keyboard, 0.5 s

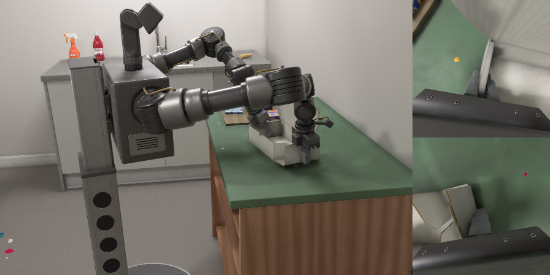R 333 626 1401, 10 98 15, 32 11 -94, 0. L 239 625 1702, 45 87 21, 33 5 -94, 13. Base. Camera 652, -1 35 94, 100 4 0

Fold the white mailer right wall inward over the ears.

R> a4 r40 w23 i13 e2 l5 z15
